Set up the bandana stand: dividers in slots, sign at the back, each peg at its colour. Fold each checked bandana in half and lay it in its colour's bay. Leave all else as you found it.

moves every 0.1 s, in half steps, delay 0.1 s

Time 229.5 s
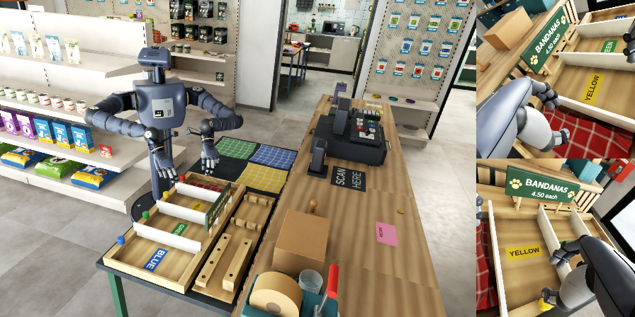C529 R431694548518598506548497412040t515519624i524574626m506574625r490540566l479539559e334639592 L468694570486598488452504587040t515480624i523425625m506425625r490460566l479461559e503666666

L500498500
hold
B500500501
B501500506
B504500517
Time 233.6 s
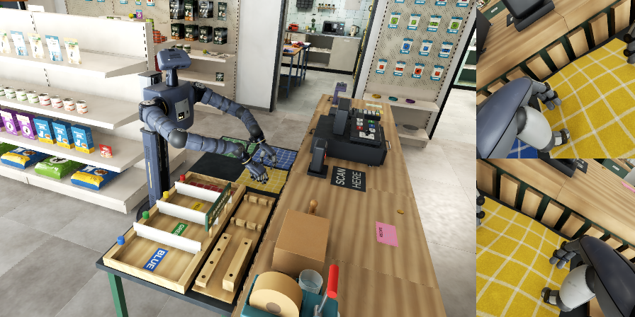C529 R537724598510598516593497462040t515519624i524574626m506574625r490540566l479539559e437653572 L553724637496598482407503538040t515480624i523425625m506425625r490460566l479461559e515679735

R500516500 L500516500
R500512500 L500512500
R500510500 L500508500
L498508500
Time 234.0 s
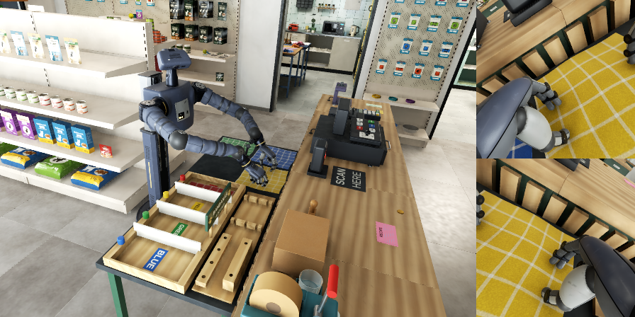C529 R537727597510598516592496462040t515519624i524574626m506574625r490540566l479539559e437656573 L552727637496598482407503538040t515480624i523425625m506425625r490460566l479461559e515681735

R500508500
L500508500t500501500
hold
Rt500500501m500501500 Lm500501500
hold
Rt500504500i500495500m500496500 Lt500497500i500503500m500504500
Rt500505500 Lt500496500i500504500m500505500
R500510500t500505500i500494500m500495500 Li500504500
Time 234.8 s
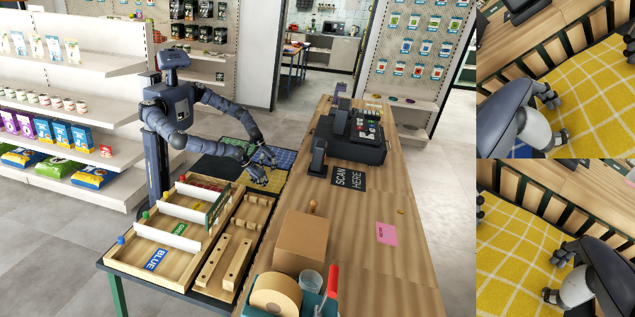C529 R537727598510598516592497462039t515520625i524573626m506574625r490540566l479539559e437656573 L552727637496598482408504538039t515480624i523426625m506425625r490460566l479461559e514681735

R500508500t500505500i500494500m500495500 L500510500t500496500i500504500m500505500
Rt500506500i500494500m500495500 Lt500496500i500504500m500505500
Rt500506500i500494500m500495500 Lt500496500i500504500m500505500
Rt500507500i500494500m500495500 Lt501500500i500504500m500505500
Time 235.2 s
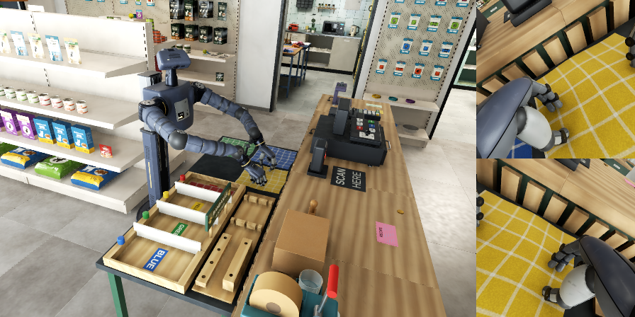C529 R537727598510598516592497462029t515522625i524565626m506567625r490540566l479539559e437656573 L552727637496598482408504538033t514479624i523431625m506430625r490460566l479461559e514681735

Rt500508499i500494500m500495500 Li500504500m500506500
Rt500509499i500494500m500495500 L500510500i500504500
Rt501510499i500494500m500495500 Li500504500m500506499
Ri500494500m500495500 Li500504500m499507499
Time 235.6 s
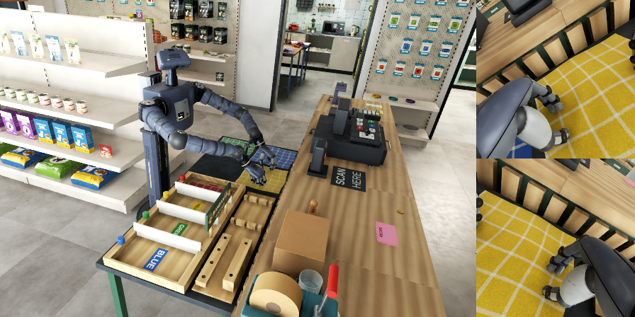C529 R537727598510598516592497462021t514523625i524558626m506561625r490540566l479539559e437656573 L552727637497598482408504538030t515479624i523436625m507432626r490460566l479461559e514681735

Rt501510499i500493499m500495500 Li500504500
R500510498t500508499i500493499m500495500 Li500504500
Rt500507499m500495500 Li500505500m500507499
Rt500506500i499497499m500495500 Li500505500
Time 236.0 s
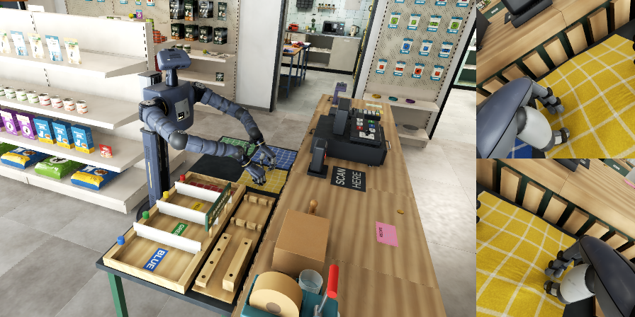C529 R537727598511598516592496462006t515532625i524550625m506556625r490540566l479539559e437656573 L553727637497598481408505538026t515479624i523441625m506434626r490460566l479461559e514681735

Rt500505500m500495500 Li500505500m500507499
Rt500504500m500494500 Li500505500
Rt500506500i500499500m500494500 Li500505500m499507499
Rt500506500m499493499 Li500505499
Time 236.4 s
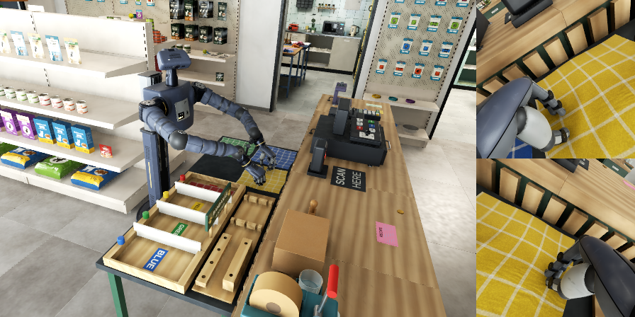C529 R538727597511598516592495462000t515538625i524548625m507554626r490540566l479539559e437656573 L553727637497598481408505538022t515479624i523447626m507436626r490460566l479461559e514681735

Rt500506500 Li500505499m500507499
Rt500507499 Lm500507499
Rt501507498i499496499m499493497 Lm500507499
Rt502515494i497492497m499490495r500500498l500501498 Lm499508499
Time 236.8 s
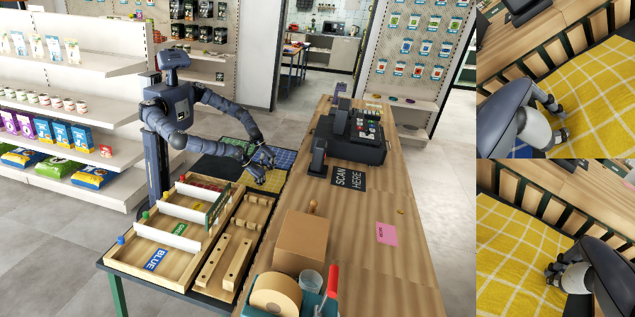C529 R538726597511598516592495462000t515541626i524549625m507552627r490540566l479539559e437656573 L553727637497598481408505538018t515479624i524452625m507438626r490460566l479461559e514681735

Rt503521490i496489495m498486492r500500497l501500497
Rt503522490i495488495m498486493r500500497l501500497 Lm499508499
Rr500500497l501501497 Lm500509498
Rr500500497l501500498 Lm500509498
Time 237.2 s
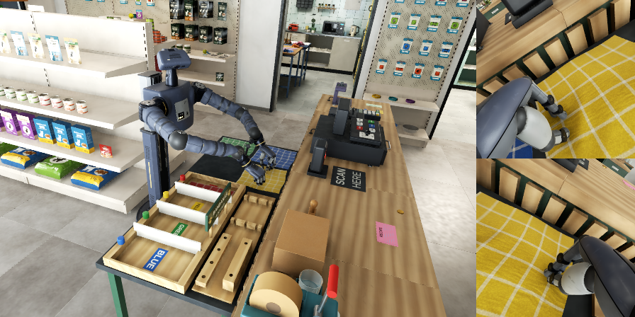C529 R537727597511598516592495462000t515544624i524548625m509550626r490540563l479539557e437656573 L553726637497598481408505538017t515479624i524453625m507440627r490460566l479461559e514681735

Rr500500497l500500498 Lm500508499
Rr500500497l500500498 Lm499507499
Rl500500498 Lm499508499
Rr500501497l500501498 Lt500495500m499504498
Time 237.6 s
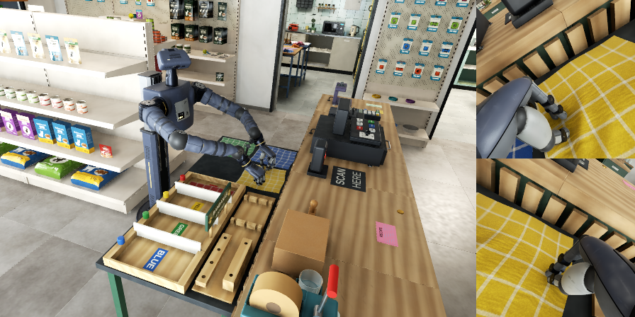C529 R537727597511598516592496462000t514543624i522549625m508550626r490540559l479540553e437656573 L553726637497598481408505538015t515479624i524453625m507445627r490460566l479461559e515681735

Lt500487498i499504499m499508496r500500499l500500499
Rl500501499 Lt501479496i497508497m498511494r500500497l501500497
Rr499501499l500501499 Lt502477494i496509496m498513494
Rl500501499 Lm499510496r500500497l501499497
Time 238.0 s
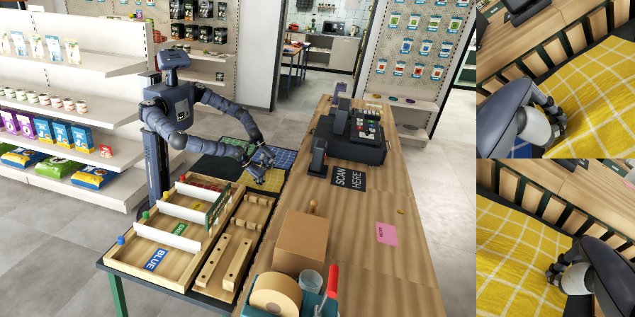C529 R537727597511598516592496462000t514543624i522549625m508550626r490541557l479541552e437656573 L552727637497598482408504538000t515465623i522457623m505453623r490460564l479461558e514681735

Rr500501499l500501499 Lt502486495i498507497r500500497l501500497
Rr500501499 Li499508496l500500498
Rr500502499 Lt502486495m500505498r499500497l500500498
Lt502486495r499500497l500500498
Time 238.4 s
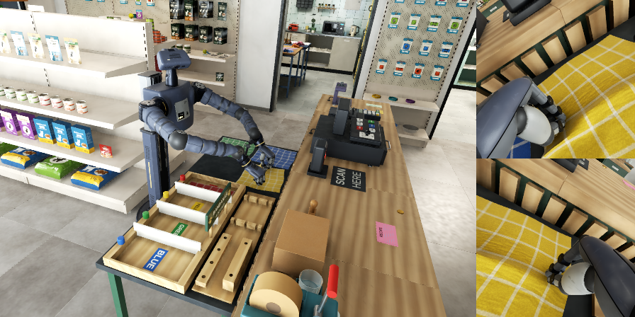C529 R537727597511598516592496462000t514543624i522549625m508550626r490542556l478542551e437656573 L552727637496598482408503538000t515463622i521455624m505458622r491460561l479461555e514682735

Ll500499498
Lt502485495r500499498l500499498
hold
Lr500499499l500499499
Lr500499499l500499499
Lr500499499l500499499
Lr500499499
Lr500499499
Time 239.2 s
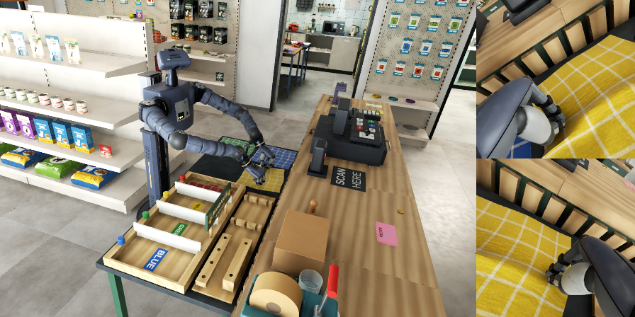C529 R537727597511598516592496462000t514543624i522549625m508550626r490543556l478542551e437656573 L552727637496598482407503538000t515463623i520455624m506459622r490458556l478458551e514681735

Lr500499499
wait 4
R495512503 L500506502
hold
R495512505
R493512504 L498506501
hold
L498506501
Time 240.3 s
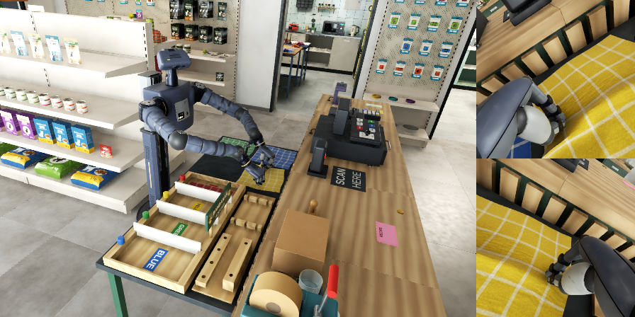C529 R537727597511598516592495462000t514543624i522549625m508550626r490543556l478542551e437656573 L552727637496598482407504538000t515463623i520454624m506459622r490457556l478458551e514682735

R493512504
L495506503
hold
hold
hold
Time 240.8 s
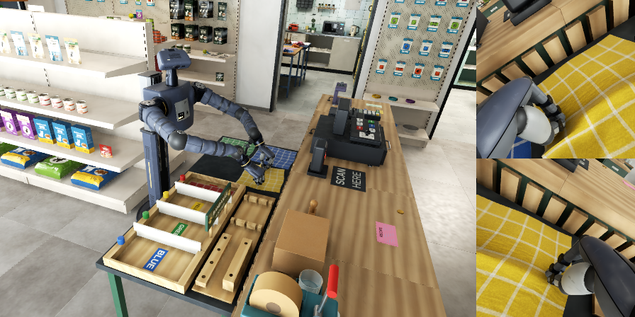C529 R537727598511598516592495462000t514543624i522549625m508550626r490543556l478542551e436656573 L552727638496598482407504538000t515463623i520454624m506458622r490457556l478458551e514682736

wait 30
R495510503 L500506500
R493504503 L504506499
R495500503 L507506497
R498494501 L511506496
R502490500i498488495 L513506497
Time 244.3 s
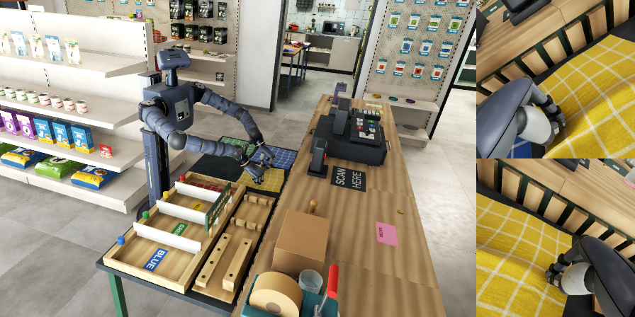C529 R536726598510598516592496462000t514543624i522548625m508550626r490543556l478542551e436656572 L552727637496598482408503538000t515464623i520455624m506459622r490457556l478458551e514682735

R502488499 L513506497
R502488499 L513506497
R504488499i495491496 L513504497
R504488499t499500500i499505501m498501499r500499502l501499502 L513500497
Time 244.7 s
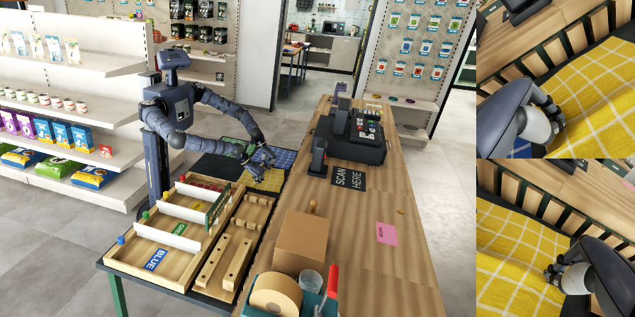C529 R536724598510598516592496462000t515543624i525546624m508549626r490543556l478542551e436655572 L554727637496598482408503538000t516464623i520455624m506459622r490457556l478458551e514681734

R504488499r500498505l501498505 L511494498
R502488499t501500500m498501500r500498507l501498506 L504484501
R502488500t502502498m499500499r500498506l500499505e502488500 L495474503
R500486500m500499499r500499504e504488501 L489470504
